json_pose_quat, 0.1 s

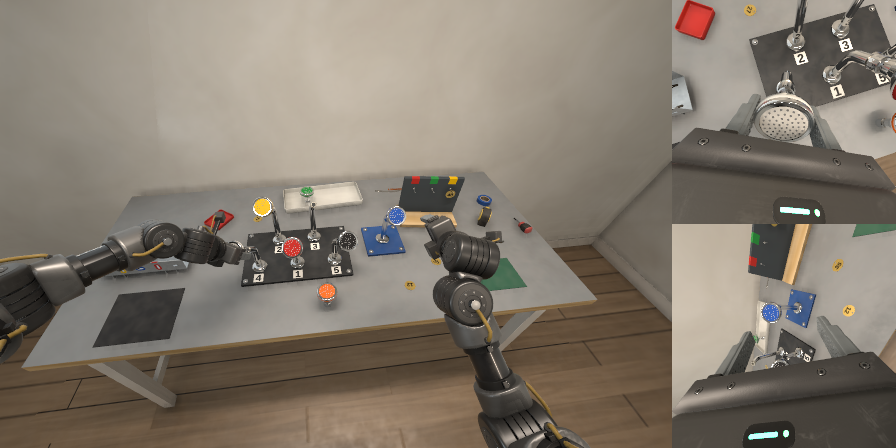R 620 -222 326, 80 0 -60, -52 -49 -70, 87. L 654 333 186, 58 -9 -81, -31 -94 -12, 64. Base. Head 3 45. Camera 129 4 838, 71 3 -70, 5 -100 0
{"right": {"position": [0.620, -0.222, 0.326], "rotation": [0.226, -0.772, 0.450, -0.389], "gripper": 0.087}, "left": {"position": [0.654, 0.333, 0.186], "rotation": [0.009, -0.935, 0.169, -0.310], "gripper": 0.064}, "base": [0.000, 0.000, 0.000], "head": [0.048, 0.778]}

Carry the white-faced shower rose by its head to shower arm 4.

{"right": {"position": [0.622, -0.222, 0.325], "rotation": [0.226, -0.772, 0.450, -0.388]}, "left": {"position": [0.658, 0.335, 0.184], "rotation": [0.095, -0.886, 0.332, -0.310], "gripper": 0.054}}
